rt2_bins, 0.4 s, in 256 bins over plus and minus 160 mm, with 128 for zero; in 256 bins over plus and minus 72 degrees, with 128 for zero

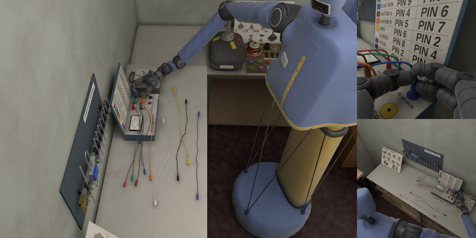R 818 -505 897, 87 49 -10, 49 -87 3, 0, tips 0 -13 160, 15 3 160, -15 10 161. Base. Camera 898 1048 2503, -14 -62 -77, -97 24 -2

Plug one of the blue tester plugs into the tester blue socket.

0 128 128 121 128 128 128 255 128 128 128 128 128 128 128 128 128 128 128 128
